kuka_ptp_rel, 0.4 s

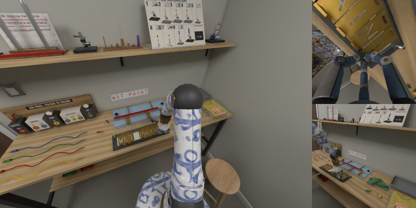R joints 20 27 6 120 -5 22 57, 488 -110 887, 19 -3 -98, 37 -92 10, 5, tips 0 -10 145, 11 6 147, -8 4 145. Torso joints 540. Base. Camera 21 121 1577, 73 -27 -62, -35 -94 0

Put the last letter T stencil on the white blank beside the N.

PTP_REL {A1 -0.11, A2 0.49, A3 -0.14, A4 0.11, A5 -0.07, A6 -0.59, A7 0.04}
GRIP(8.9)
SET_thumb({thumb_x -1.0, thumb_y -8.7, thumb_z 3.2})
SET_index({index_x 15.6, index_y 12.5, index_z 9.3})
SET_middle({middle_x -4.3, middle_y -1.1, middle_z 0.3})
